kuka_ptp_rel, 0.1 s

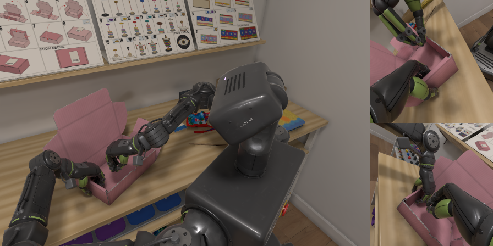R joints 94 20 -93 118 41 -73 81, 455 66 867, 24 13 -96, 86 43 27, 0, tips 14 41 124, 21 51 125, 4 50 125, -12 51 122, -28 53 110. L joints 74 39 -73 80 108 -74 -59, 512 132 777, 0 -1 -100, 8 100 -1, 23, tips 15 -28 125, 21 -67 126, 4 -64 125, -12 -63 122, -28 -65 109. Torso joints 262. Base. Camera -79 387 1466, 49 -66 -57, -80 -61 2

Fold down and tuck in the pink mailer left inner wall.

R: PTP_REL {A1 0.01, A2 -0.58, A3 0.12, A4 -0.33, A5 0.06, A6 -0.25, A7 0.10}
L: PTP_REL {A1 -0.10, A2 0.32, A3 0.01, A4 0.60, A5 -0.35, A6 0.63, A7 1.12}
L: GRIP(17.6)
L: SET_thumb({thumb_x 0.8, thumb_y -5.7, thumb_z -1.0})
L: SET_index({index_x 0.0, index_y 2.2, index_z 0.1})
L: SET_middle({middle_x 1.0, middle_y -4.4, middle_z 0.2})
L: SET_little({little_x 0.0, little_y -1.6, little_z 0.0})
